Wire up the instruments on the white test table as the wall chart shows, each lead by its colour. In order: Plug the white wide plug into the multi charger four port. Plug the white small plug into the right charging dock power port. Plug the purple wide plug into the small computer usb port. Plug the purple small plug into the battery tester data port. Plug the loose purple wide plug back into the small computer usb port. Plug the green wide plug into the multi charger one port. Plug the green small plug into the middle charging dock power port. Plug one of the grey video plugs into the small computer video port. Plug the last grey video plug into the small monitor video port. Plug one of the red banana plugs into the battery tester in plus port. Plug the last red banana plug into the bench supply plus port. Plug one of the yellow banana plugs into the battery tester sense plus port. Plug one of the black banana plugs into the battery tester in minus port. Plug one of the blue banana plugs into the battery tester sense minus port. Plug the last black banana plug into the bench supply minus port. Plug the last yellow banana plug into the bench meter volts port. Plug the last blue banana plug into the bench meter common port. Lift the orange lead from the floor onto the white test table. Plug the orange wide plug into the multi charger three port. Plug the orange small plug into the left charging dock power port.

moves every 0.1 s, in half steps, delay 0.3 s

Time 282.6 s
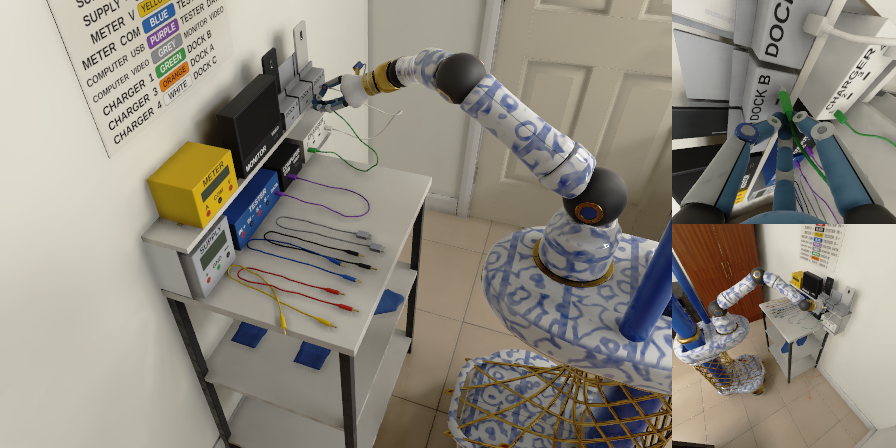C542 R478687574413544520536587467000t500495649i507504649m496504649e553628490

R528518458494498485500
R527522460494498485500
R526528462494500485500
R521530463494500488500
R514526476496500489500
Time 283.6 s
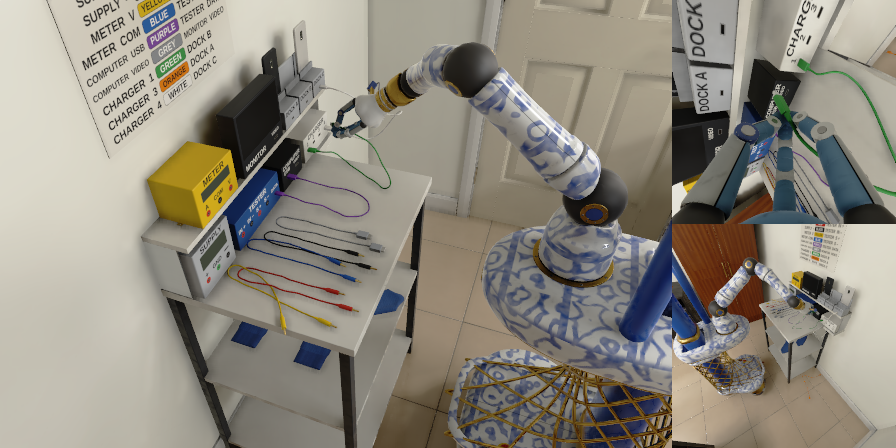C542 R490698556424562516553575460000t500495649i507504649m496504649e554618477

hold
hold
hold
R502502497496506502500
R507506495493514505500
R512510489485524509500
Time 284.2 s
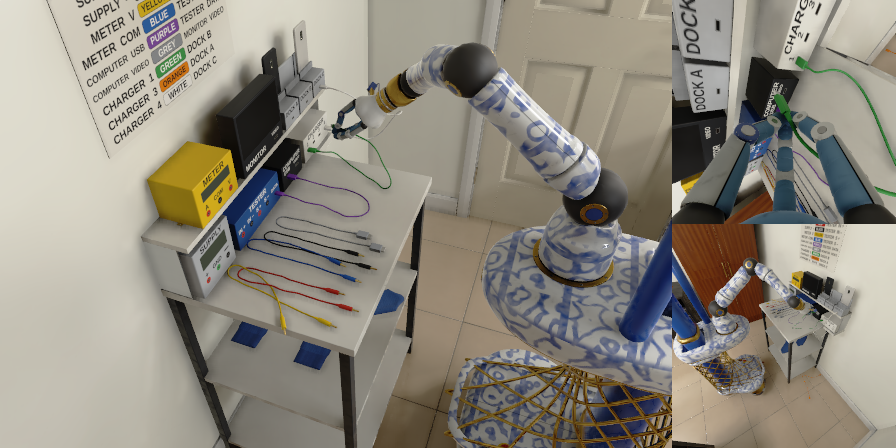C542 R490698555424563515554574460000t500495649i507504649m496504649e554618477

R515514484480534512500
R519518479474546513500
R523522475470552515500
R525522472469554513500e503482461
R525524472468554511500
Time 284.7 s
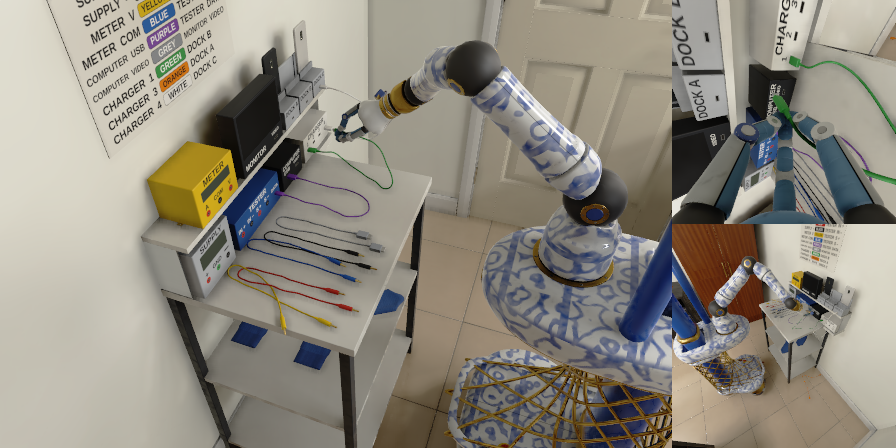C542 R493700554423560522541572445000t500495649i507504649m496504649e555616475

R525522469467554509500
R528520468467556509500
R531520464467556507500
R531520461466554504500
R534520458465554503500
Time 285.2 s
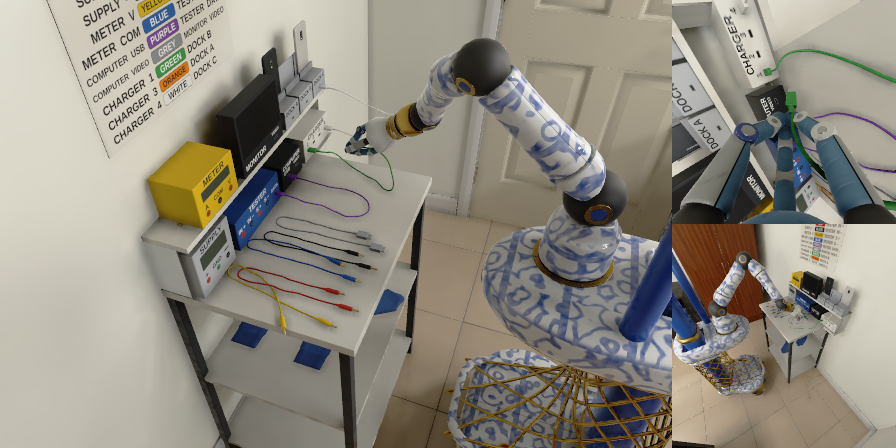C542 R499706547432561540499554416000t500495649i507504649m496504649e557611466

R536518455465554503500
R541518448464554500500
R544518445463554499500
R545516444464554497500
R547514441464554497500
